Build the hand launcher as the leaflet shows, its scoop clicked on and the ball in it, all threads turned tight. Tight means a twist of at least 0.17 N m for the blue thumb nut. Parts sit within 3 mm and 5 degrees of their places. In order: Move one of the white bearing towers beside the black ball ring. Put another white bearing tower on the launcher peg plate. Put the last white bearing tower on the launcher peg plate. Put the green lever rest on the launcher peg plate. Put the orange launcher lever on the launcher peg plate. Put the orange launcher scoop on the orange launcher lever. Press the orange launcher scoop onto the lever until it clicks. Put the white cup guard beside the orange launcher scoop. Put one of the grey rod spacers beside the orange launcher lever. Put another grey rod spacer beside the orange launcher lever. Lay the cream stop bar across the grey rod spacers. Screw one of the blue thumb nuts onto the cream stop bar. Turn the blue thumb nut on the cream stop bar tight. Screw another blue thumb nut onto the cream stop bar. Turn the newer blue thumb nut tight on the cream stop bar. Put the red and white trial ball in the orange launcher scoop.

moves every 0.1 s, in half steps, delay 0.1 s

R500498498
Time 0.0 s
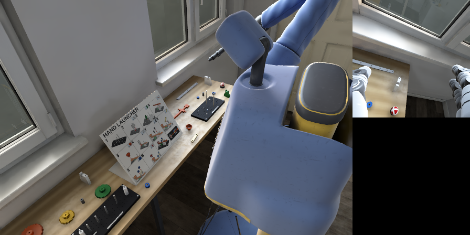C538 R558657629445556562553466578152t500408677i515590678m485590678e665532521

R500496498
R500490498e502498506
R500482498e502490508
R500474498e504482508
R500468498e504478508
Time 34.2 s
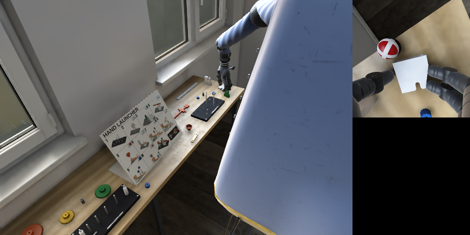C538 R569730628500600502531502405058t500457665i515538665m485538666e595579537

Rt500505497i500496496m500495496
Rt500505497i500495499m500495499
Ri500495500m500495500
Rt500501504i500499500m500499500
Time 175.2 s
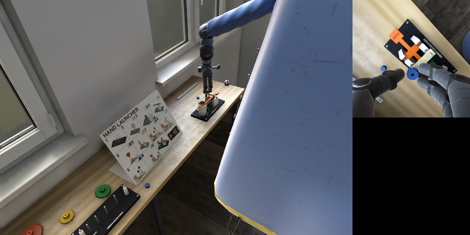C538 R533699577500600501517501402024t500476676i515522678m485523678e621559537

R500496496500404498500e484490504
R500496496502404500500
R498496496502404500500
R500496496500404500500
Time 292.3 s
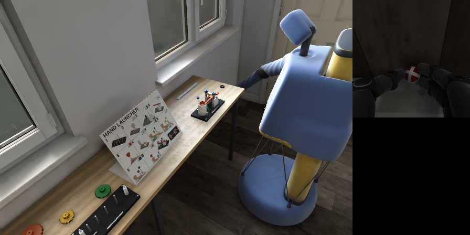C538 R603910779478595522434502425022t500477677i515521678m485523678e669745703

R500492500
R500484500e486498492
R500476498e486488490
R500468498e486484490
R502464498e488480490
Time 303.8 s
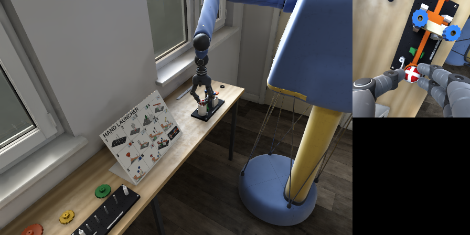C538 R525704554500600500595500470022t500477677i515521678m485523678e556570646

Rt500508497i500496499m500493498
Rt500509497i500495499m500492498
hold
R500498500
R500496498t500506498i500496499m500494498
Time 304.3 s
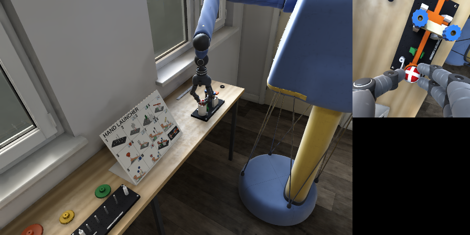C538 R525704554500600500595500470021t500477676i515521678m485523678e556570646

R502496498500498500500t500502499i500499499m500498499
R502498498500496500500t500499500i500501500m500501500
Rt500498500i500502500m500502500
Rt500497500i500503500m500503500
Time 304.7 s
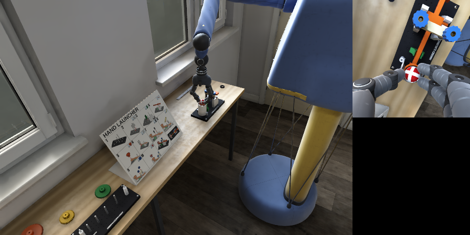C538 R525704554500600500596500472023t500476676i515521678m485524678e556570646

R500496498t500496500i500504500m500504500
R500494498i500504500m500503500
R502488498
R504480498500504502500t500499500i500502500
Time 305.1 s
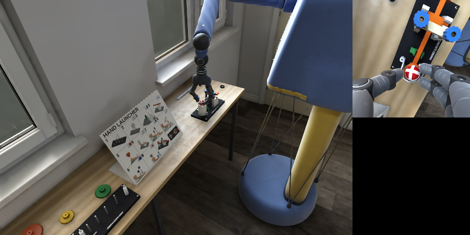C538 R524703554500600500596500472031t500473676i515525678m485527678e556570646

R506466500500504504500t500499500
R512450500500500506500t500496500i500505500m500503499e512464512
R524432502498500512500t500487500i500513500m500512499e524448528
R536420503496500520500t500487500i500513500m500512500e535444541
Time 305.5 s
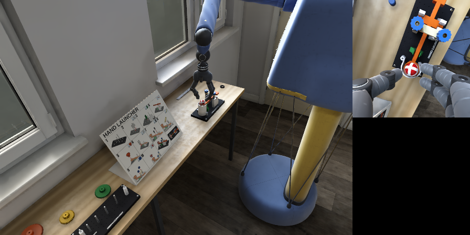C538 R526696554497600500595503470034t500471676i515528678m485528678e558564648

R540420507496500520500e539446545
R536432505496500518500e535454537
R528450504496500514500
R520464502498500508500
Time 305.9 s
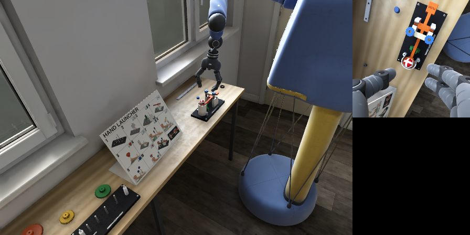C538 R533680556481598497594517470059t500458677i515540678m485540678e565552656

R510480498
hold
hold
hold
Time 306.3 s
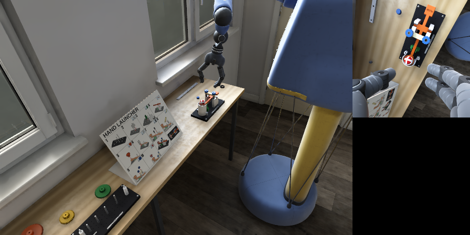C538 R536675556478597495593520470059t500458676i515541678m485540678e568548658

hold
hold
hold
hold
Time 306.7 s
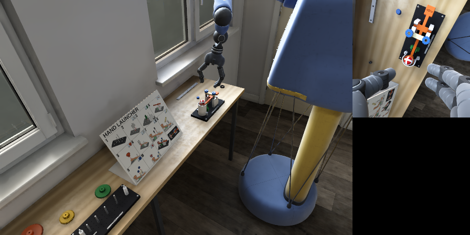C538 R536675556478597496593520470059t500458676i515541678m485540678e568548658

hold
hold
hold
hold
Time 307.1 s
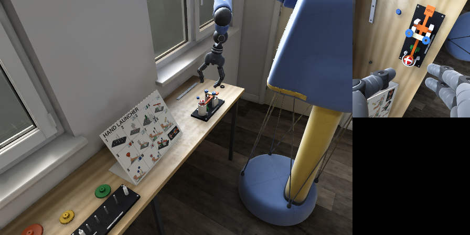C538 R536675556478597496593520470059t500458676i515541678m485540678e568548658

done
